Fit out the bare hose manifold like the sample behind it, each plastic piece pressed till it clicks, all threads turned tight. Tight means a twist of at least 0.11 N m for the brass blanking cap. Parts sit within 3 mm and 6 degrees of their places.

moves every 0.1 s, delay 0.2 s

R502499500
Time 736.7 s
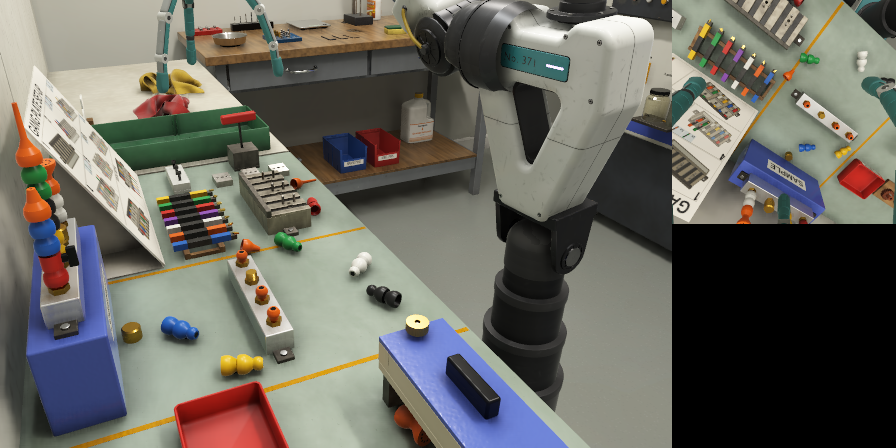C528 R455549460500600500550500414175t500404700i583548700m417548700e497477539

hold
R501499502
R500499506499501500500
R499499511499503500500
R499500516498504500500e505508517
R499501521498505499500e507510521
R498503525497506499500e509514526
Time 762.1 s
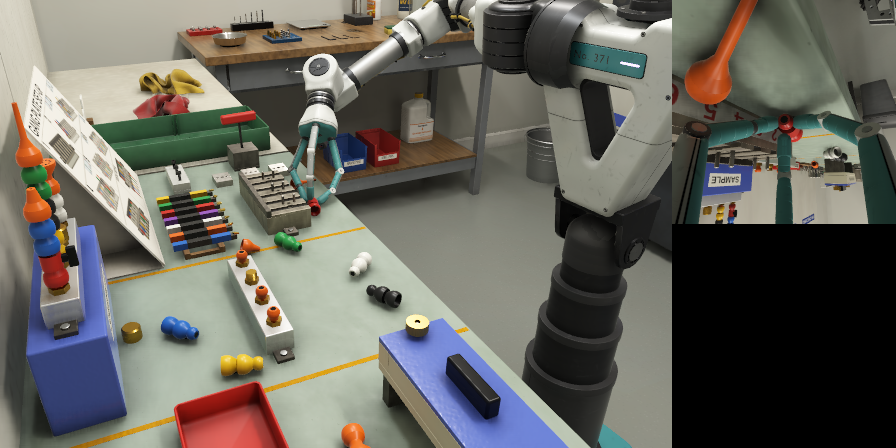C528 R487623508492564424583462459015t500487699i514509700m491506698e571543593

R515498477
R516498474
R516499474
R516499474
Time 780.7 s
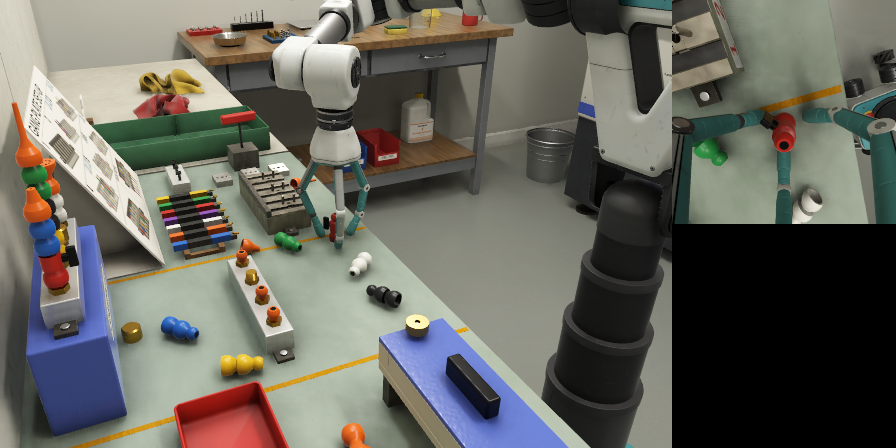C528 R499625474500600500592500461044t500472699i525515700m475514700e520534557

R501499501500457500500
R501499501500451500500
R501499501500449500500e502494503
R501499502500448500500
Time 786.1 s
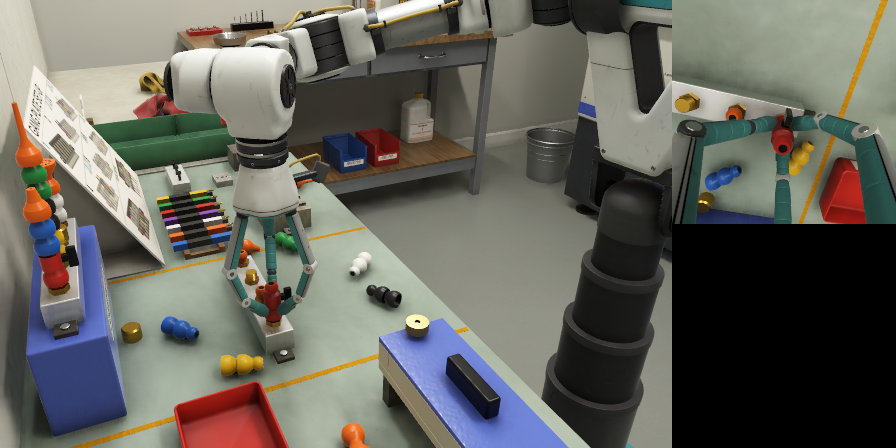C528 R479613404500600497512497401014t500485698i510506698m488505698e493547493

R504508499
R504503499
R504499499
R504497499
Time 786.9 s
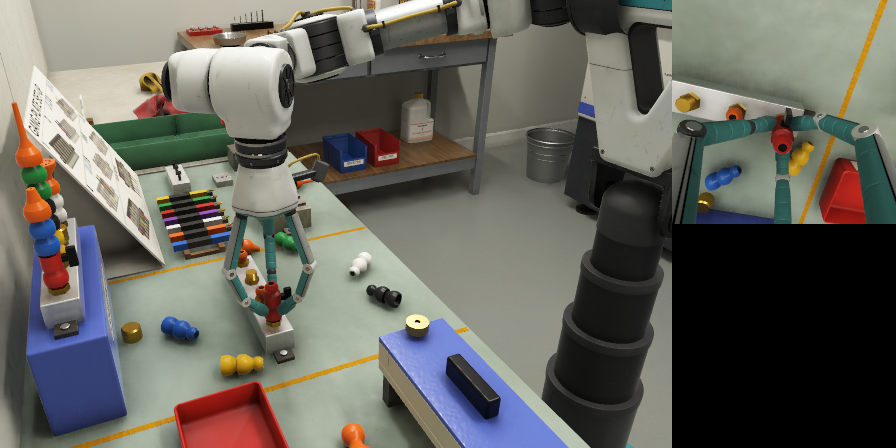C528 R479613404501600498512498401014t500485698i510505698m488505698e493547493

R502497500t500512496i486492494m515492494
R500496500t500499500i500500501m501500500
R500487500i501500500m499500500
R500474500t500498500i501500500m499501500
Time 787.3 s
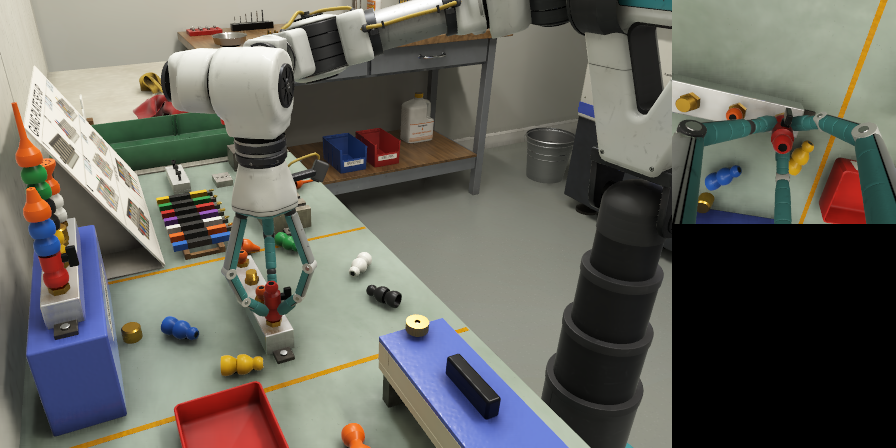C528 R479613404501600498512498401015t500485698i511506699m487506699e493547493

R500456500500499501500t500499500i501501499m499501500
R497446501501495502500t500498500i501501499m498501500
R482456502504482506500t500494500i507504499m494504500
R464476504508468510500t500495501i507504501
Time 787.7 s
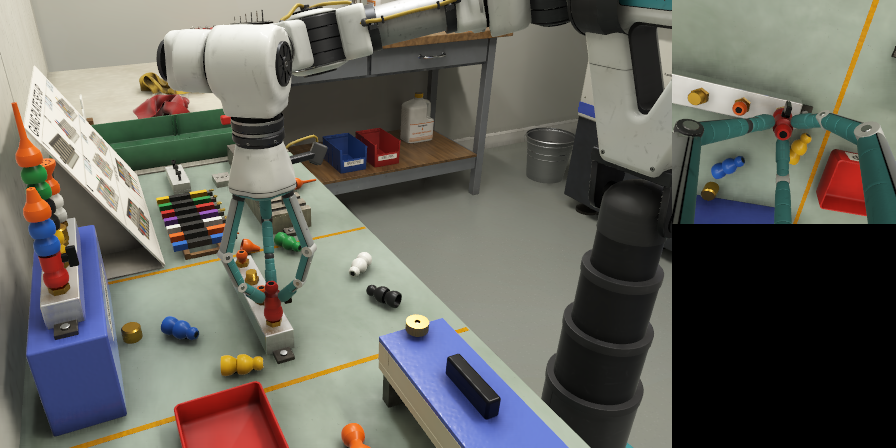C528 R479603404500600498514498401020t500482698i513507699m485507699e492543493

R448498505511459513500t500496501i506504501m496504500
R439513506512456513500
R436522507514456512500
R438527508515457511500
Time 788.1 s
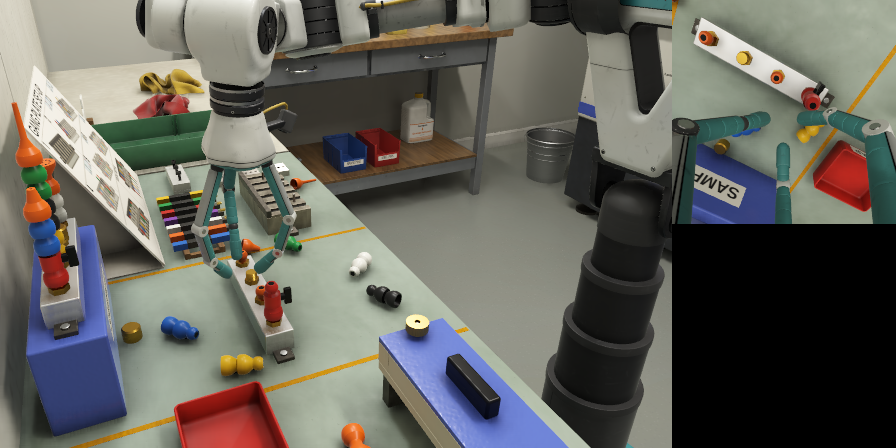C528 R464598406489599505548509413035t500476699i520512699m480511699e491536489

R446528507515461510500
R457527505514466509500
R470523503511474507500
R482518502509481505500
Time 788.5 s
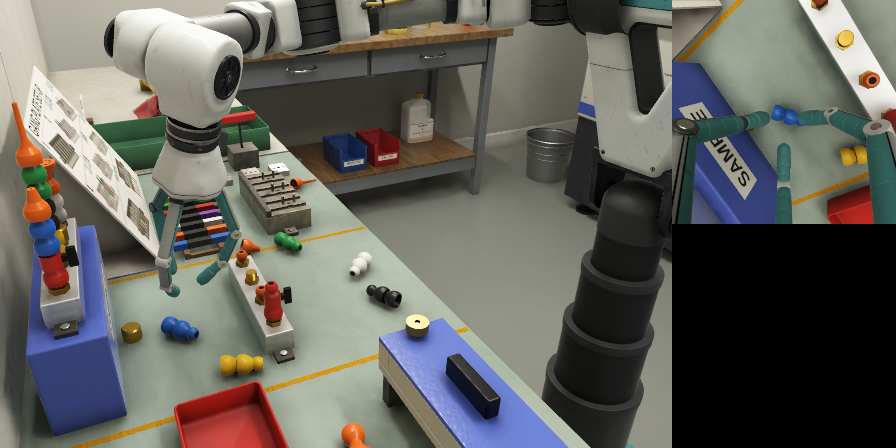C528 R446607409475596512577527443035t500476699i521512699m479512699e490535485

R491511501505488503500
R497506500
hold
hold
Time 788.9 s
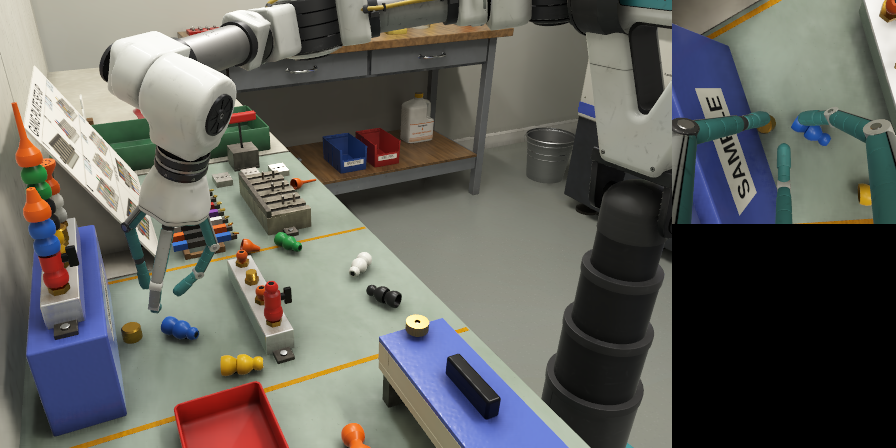C528 R440612409469594515585534459035t500476699i521512699m479512699e491536484

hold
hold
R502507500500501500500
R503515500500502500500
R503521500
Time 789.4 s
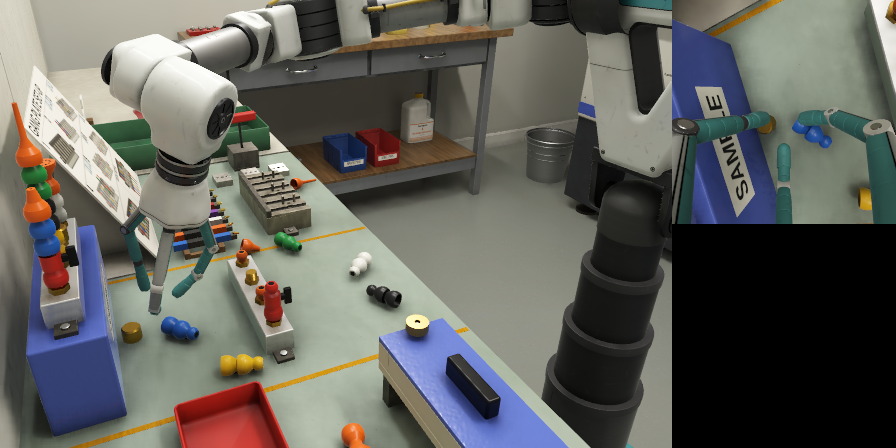C528 R440612410469594515585534459035t500476699i521512699m479512699e491536484

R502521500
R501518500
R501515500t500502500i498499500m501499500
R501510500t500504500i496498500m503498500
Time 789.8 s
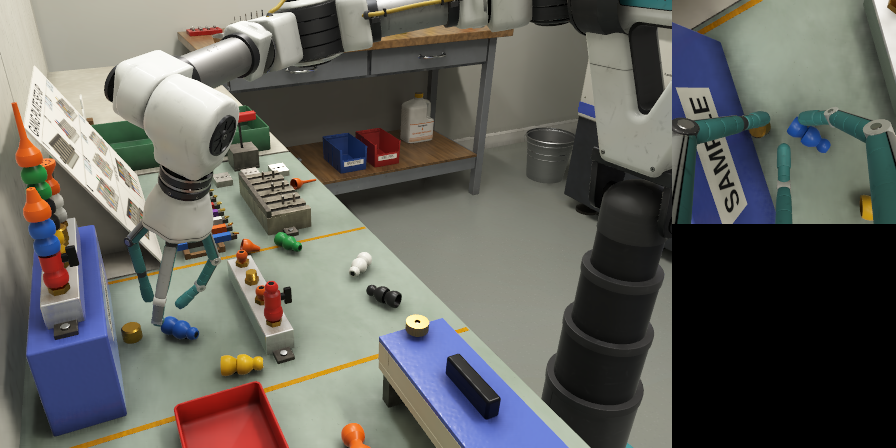C528 R440618410469594515584534458035t500476699i521512699m479512699e491539483

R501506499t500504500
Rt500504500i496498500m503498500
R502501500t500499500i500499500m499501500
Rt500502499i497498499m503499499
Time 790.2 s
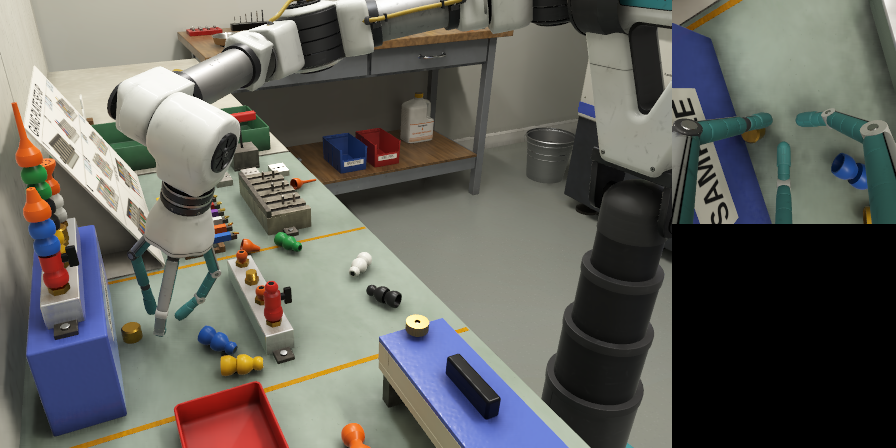C528 R440622410469594515584534458028t500480699i517510699m482510699e491541483

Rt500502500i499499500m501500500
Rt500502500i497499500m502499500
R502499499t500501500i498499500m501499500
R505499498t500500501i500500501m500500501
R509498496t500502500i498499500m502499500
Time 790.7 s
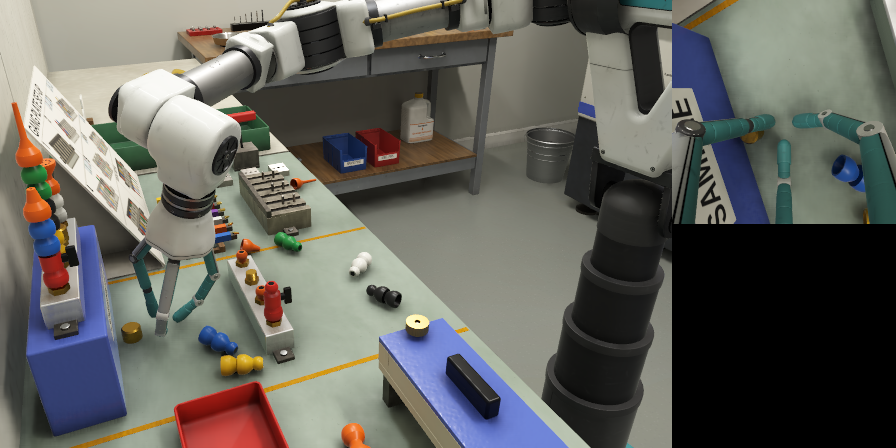C528 R440622410469594515584534458022t500483699i514508699m484509699e491541483

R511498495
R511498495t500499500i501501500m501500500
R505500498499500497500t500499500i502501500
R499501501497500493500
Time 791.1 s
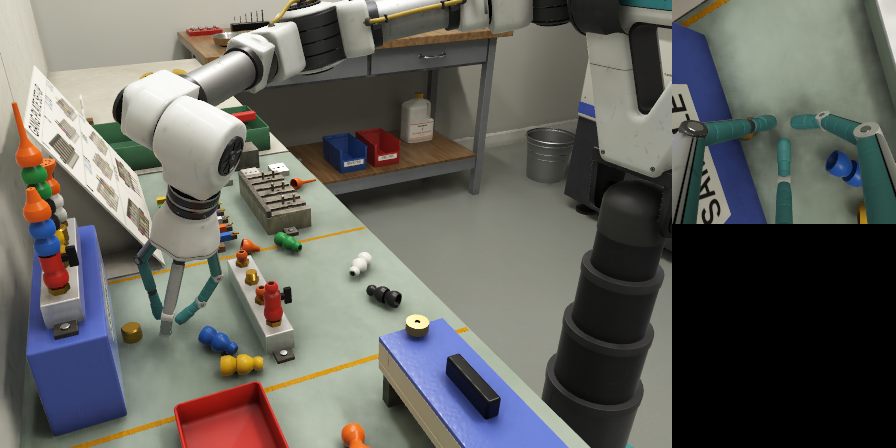C528 R443622408469594515584534458019t500484699i513508699m486509699e491541482

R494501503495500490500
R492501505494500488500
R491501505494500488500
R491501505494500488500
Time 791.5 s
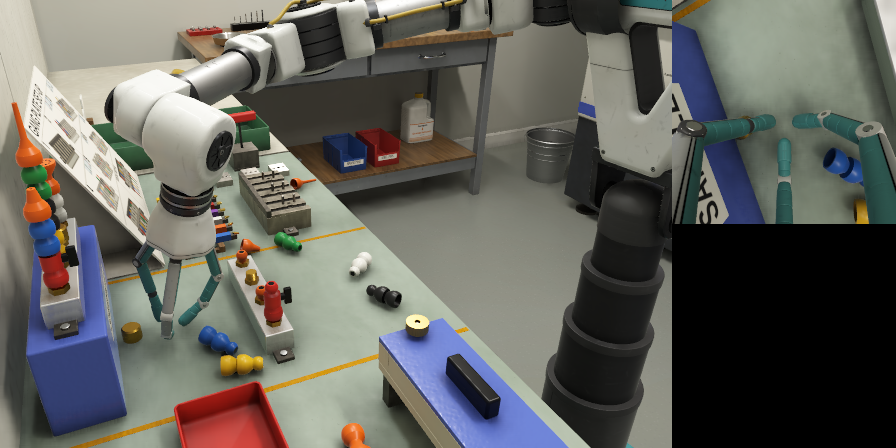C528 R442623409477597511587525457021t500483699i515509699m485509699e492542483

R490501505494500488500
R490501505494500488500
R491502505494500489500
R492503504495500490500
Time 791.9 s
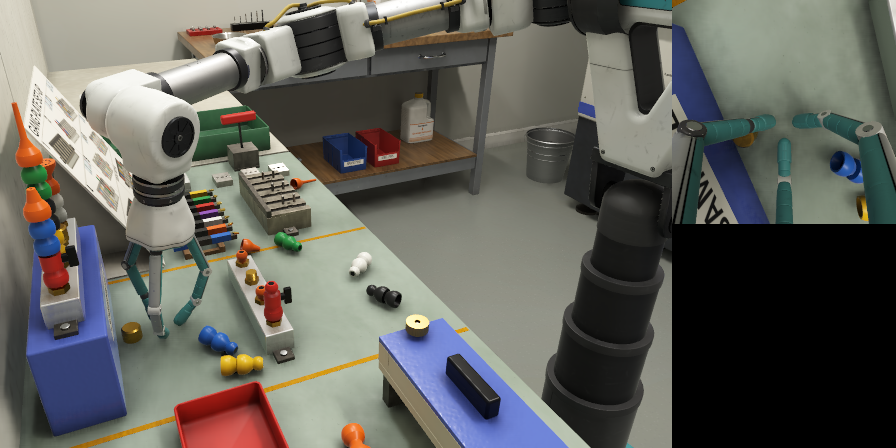C528 R440624410491599505589511456021t500483699i515509699m485509699e492543483

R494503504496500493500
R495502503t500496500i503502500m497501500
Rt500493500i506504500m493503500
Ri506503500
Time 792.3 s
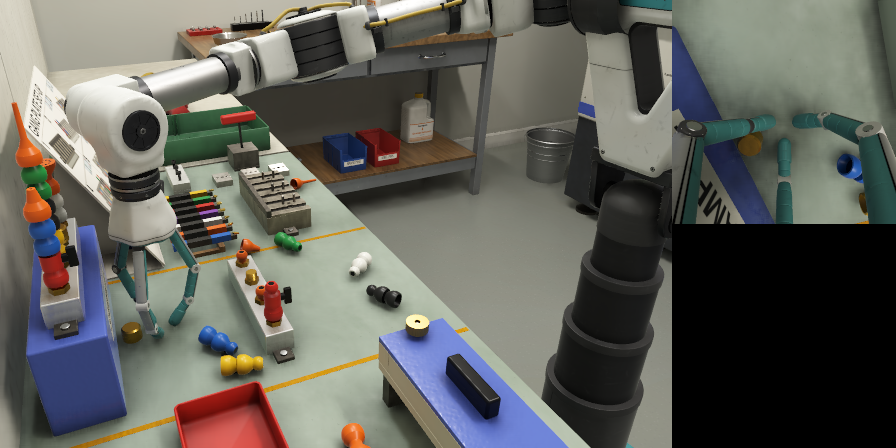C528 R438626411500600500589500455023t500482699i515509699m485509699e492544482

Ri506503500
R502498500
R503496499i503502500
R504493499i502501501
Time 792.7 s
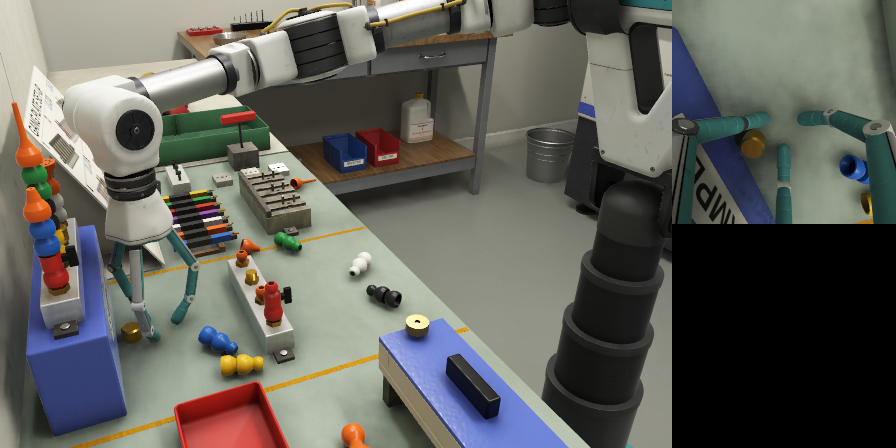C528 R437626411500600500589500455036t500476699i521512699m479512699e492544482

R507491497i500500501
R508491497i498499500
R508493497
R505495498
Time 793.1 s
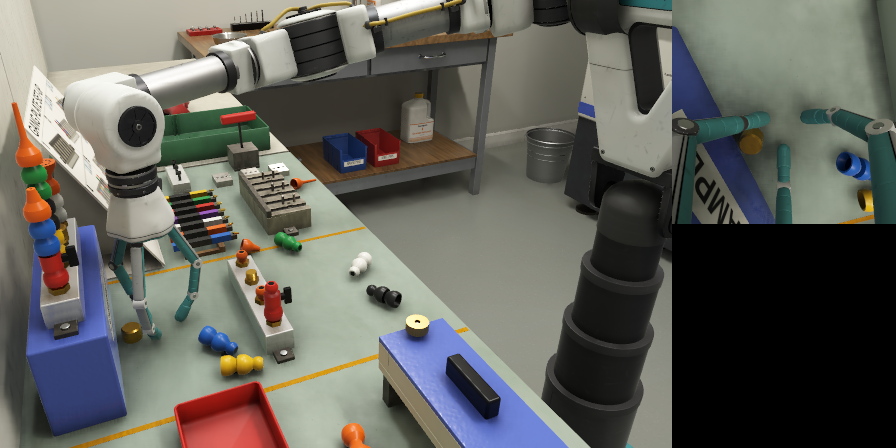C528 R438624411500600500590500455037t500476699i522513700m479512699e492544483

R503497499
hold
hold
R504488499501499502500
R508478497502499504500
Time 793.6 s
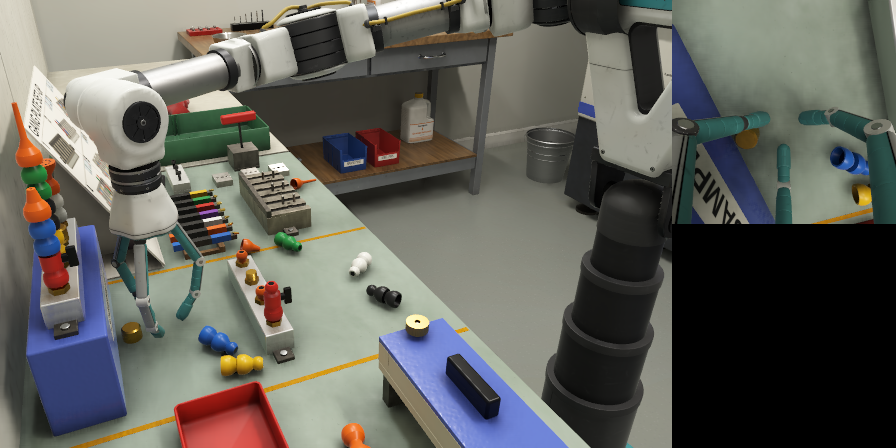C528 R439623410500600500589500455036t500476699i521512699m479512699e492544483

R522468490505497511500
R537465483507495518500
R546470478509494521500
R546479479509495521500
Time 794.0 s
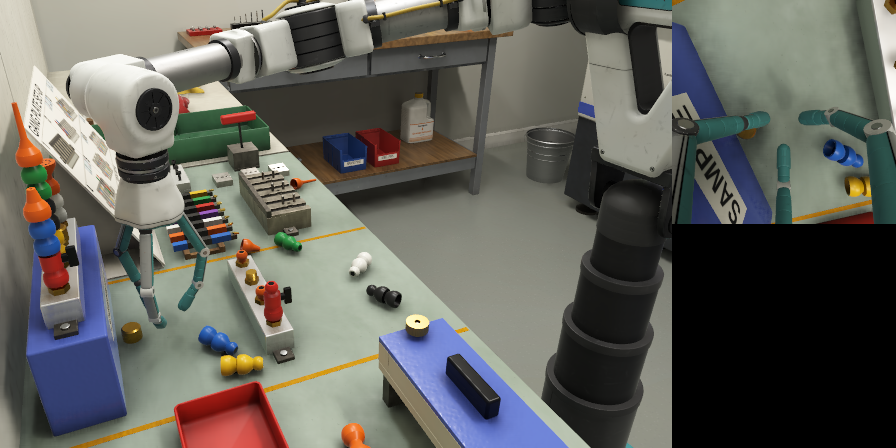C528 R443616408491600504590510458036t500476699i521512699m479512699e491540485

R536491483507496517500
R526501488506497512500
R515503493504498507500
hold
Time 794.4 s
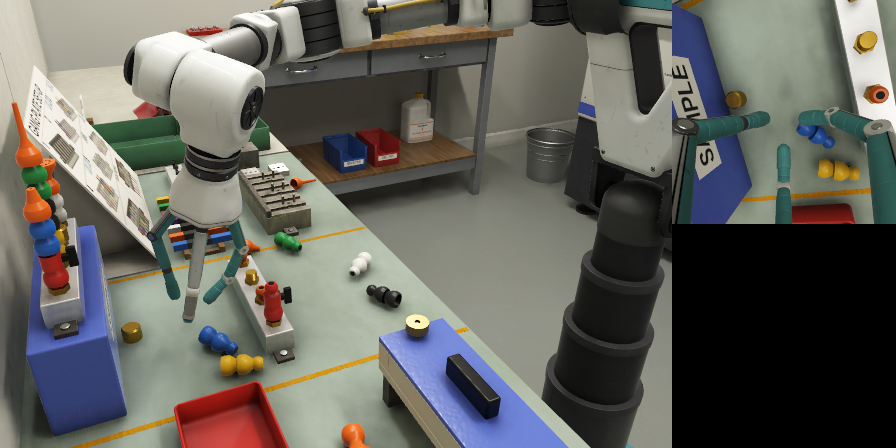C528 R454611403471595511588531464036t500476699i521512699m479512699e491537483

hold
hold
hold
R501508500500501500500
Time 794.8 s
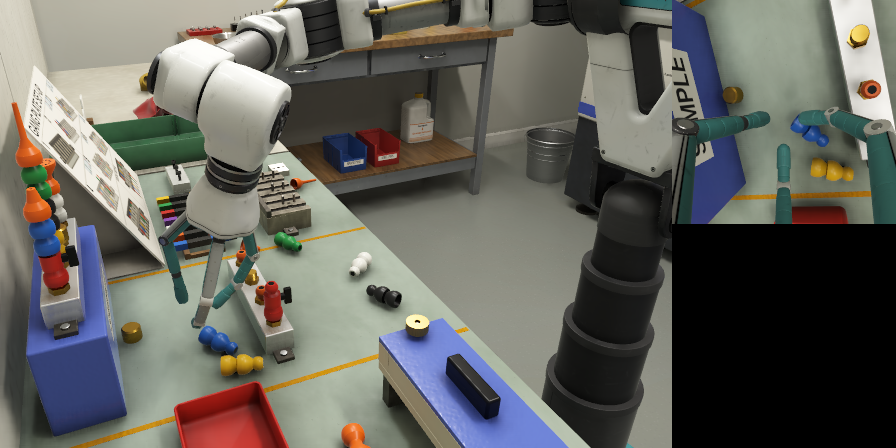C528 R455612402468594513587534466036t500476699i521512699m479512699e491537481

R501517500500502500500
R501523501
R501522500
R501518500
R501515500t500502500i498499500m502499500
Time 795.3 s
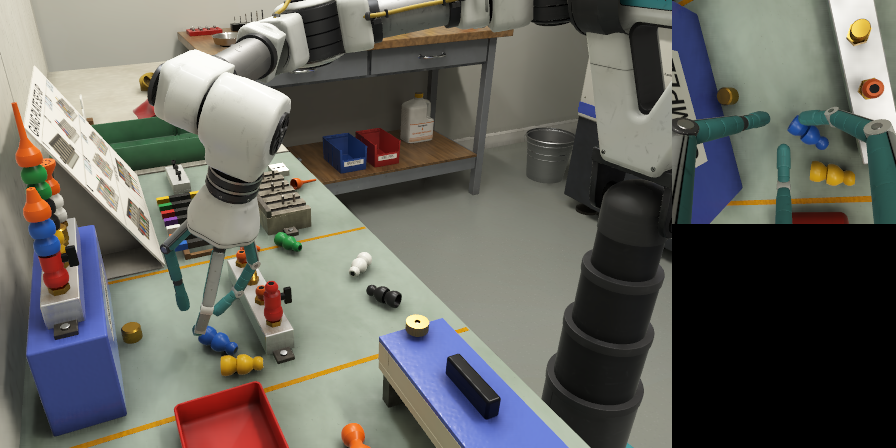C528 R455617402469594513587534464036t500476699i521512699m479512699e491540481

R501510500t500504500i496498500m504498500
R501507500t500504500i496498500
Rt500504500i496498500m504498500
Rt500501500i499499500m501500500
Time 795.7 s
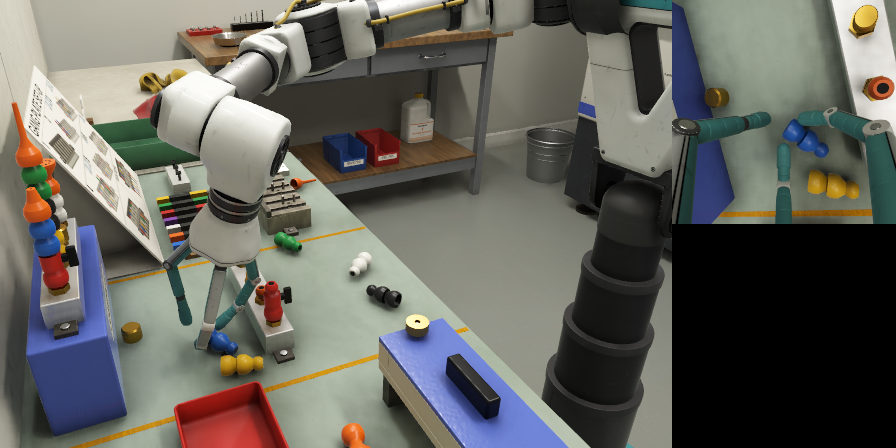C528 R455622402469594513587534464030t500479699i519511699m481511699e492542480

Rt500502499i497498499m503499499
Rt500502499i497498499m503498499
hold
R501500500500501500500
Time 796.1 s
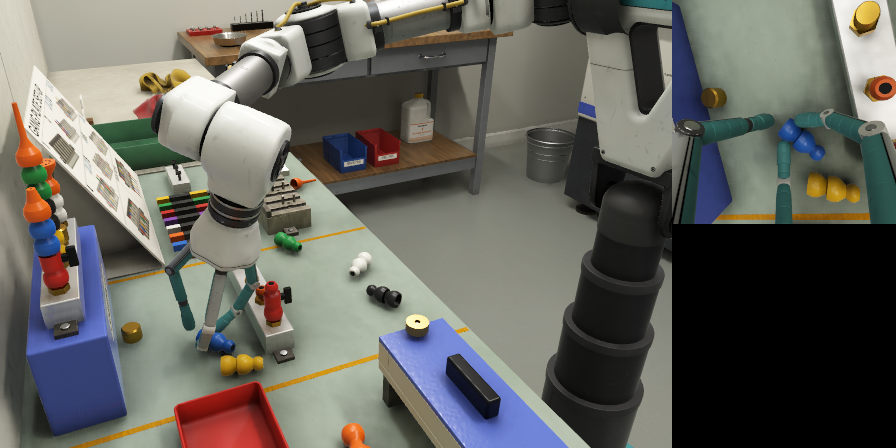C528 R455622402469594513587534464025t500482699i517509699m483509699e492542480

R498500501498501497500
R495501503497501493500
R492501504495500490500
R490501505495500488500
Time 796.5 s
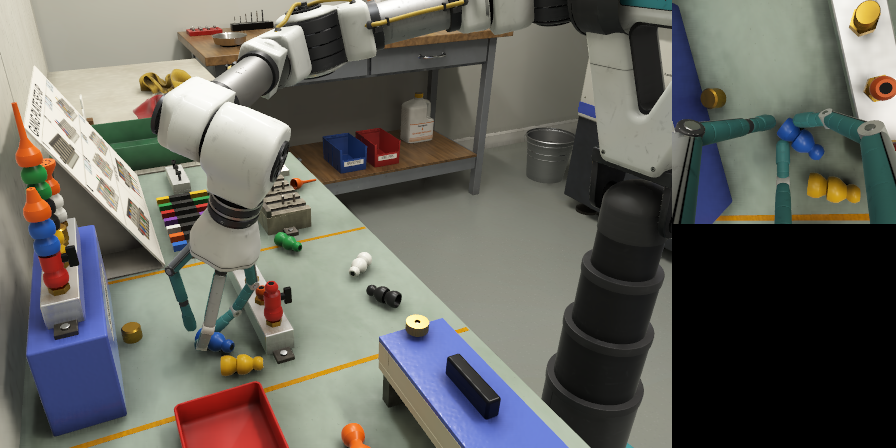C528 R455623402470594513587533463023t500483698i516508699m484508699e492542481

R490502505495500488500
R489503505495500488500
R489503505495500487500m503500500
R490503505495500487500
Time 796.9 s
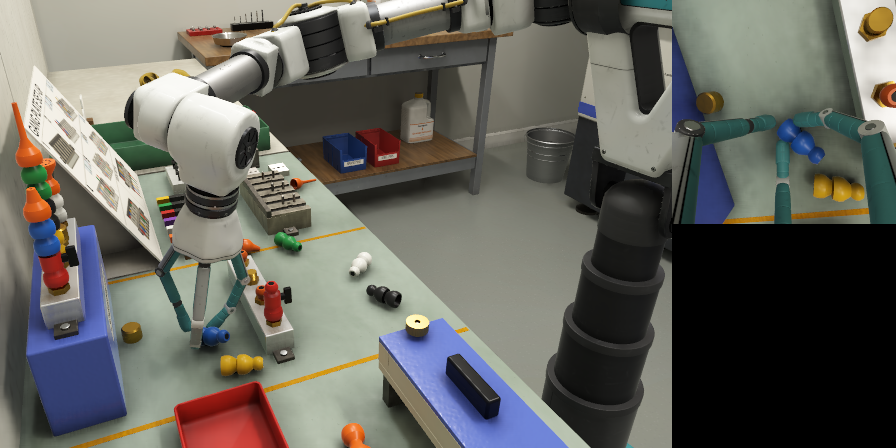C528 R452623404482598508590520462023t500483698i517508699m483508699e492543483

R491503505495500488500
R492504504495500490500
R493503503
R495502502498500496500
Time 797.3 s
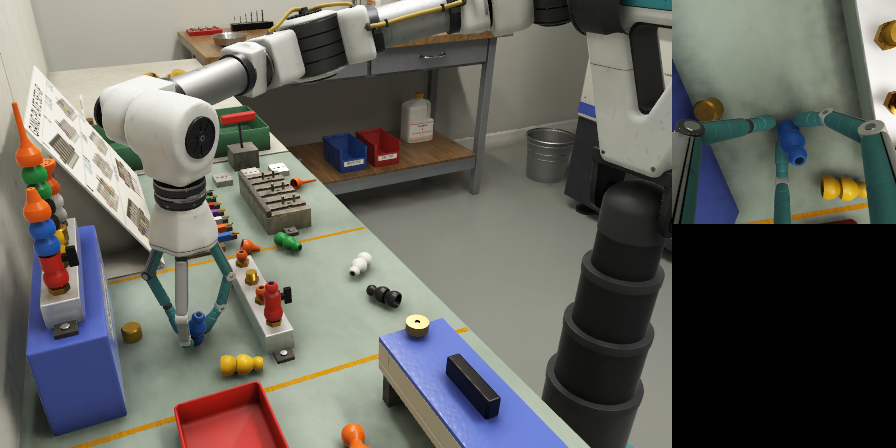C528 R450625405495600503592505461024t500483698i517508699m483507699e492545483

R497501501t500498501i498500500m501501500
Rt500495501i501502500m498503500
Rt500493501i504504500m496504500
hold
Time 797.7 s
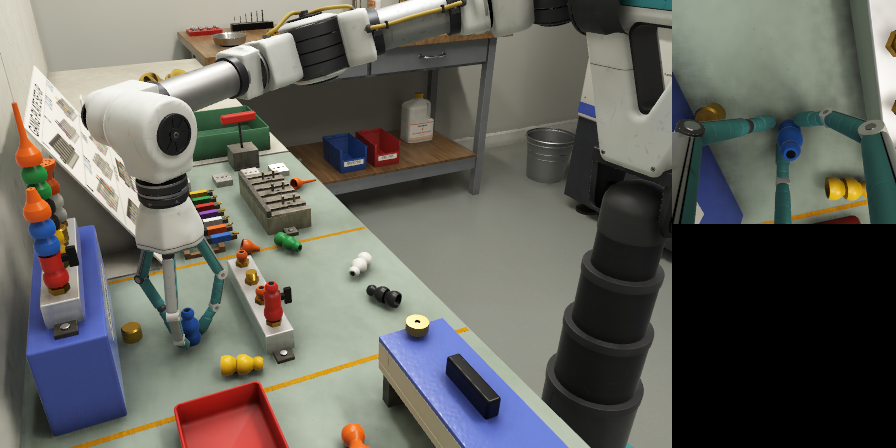C528 R448625405500600500592500461025t500482699i517509699m482508699e492546483

Ri504503501m497503501
Rt500498500i501501500m499501500
R503496500t500498500
R504494499t500499500m499500500
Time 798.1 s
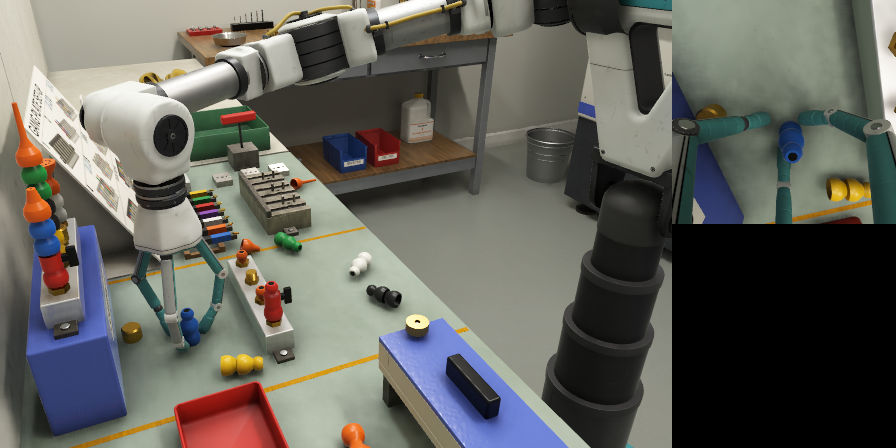C528 R448626405500600500592500461036t500476699i521512699m479512699e492546483

R507491498
R509491497
R508493497
R505495498t500501500
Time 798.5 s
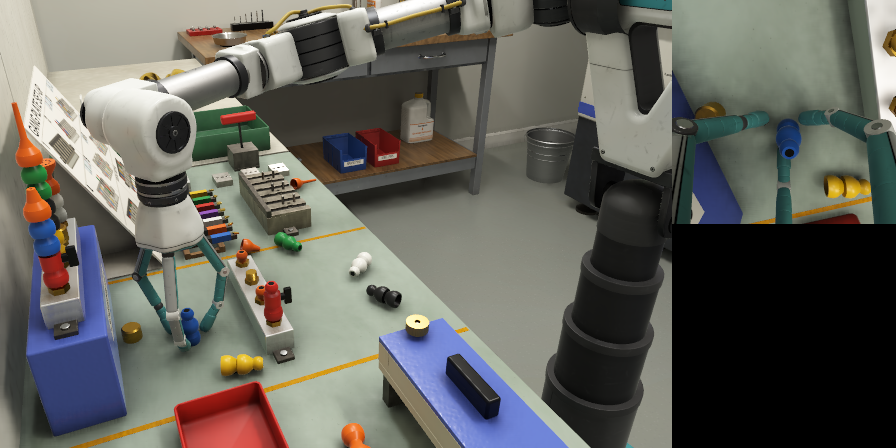C528 R449624405500600500592500461037t500475699i521512699m479512699e492545483

hold
hold
hold
hold
R500499500t500502500i498499500m502499500
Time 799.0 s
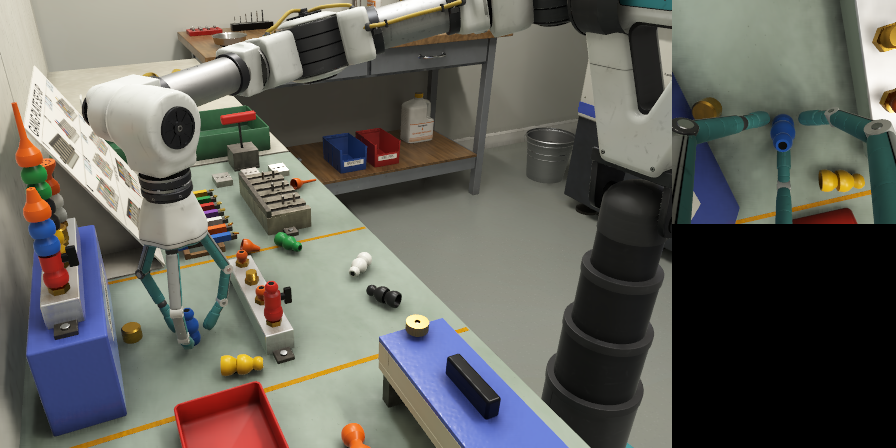C528 R450623404500600500592500461036t500476699i521512699m479512699e492545483

Rt500508500i494496500m507496500
Rt500511500i491494500m510495500
Rt500511500i490494500m510495500
Rt500502499i497498499m503498499
R502498500t500510496i487493494m513492494
Rt500520491i475486487m525485487
